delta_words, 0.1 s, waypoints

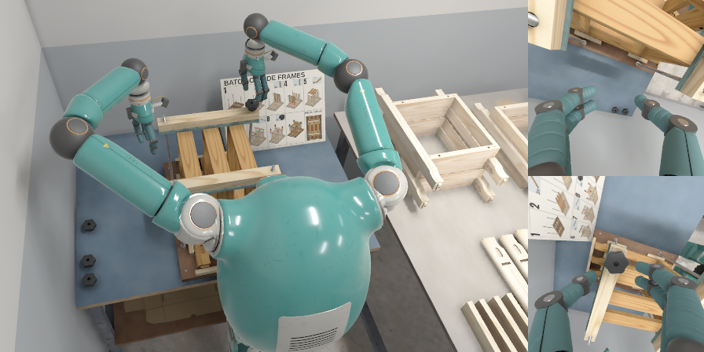R 24 939 1146, 0 100 -1, 57 0 -82, 53, tips 0 -36 146, 12 35 147, -12 35 147. L -279 997 958, 7 99 -16, 52 -17 -84, 52, tips 0 35 145, 12 -34 146, -12 -34 147. Base. Camera 1360, 5 76 65, 100 -7 0

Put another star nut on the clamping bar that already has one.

R right 1 away 1 tipleft 1 open 1t500500500i500500500m500500500 L left 60 down 50 near 20 tipnear 2 ccw 2 tipleft 6 open 1t500500500m500499500 B500500500
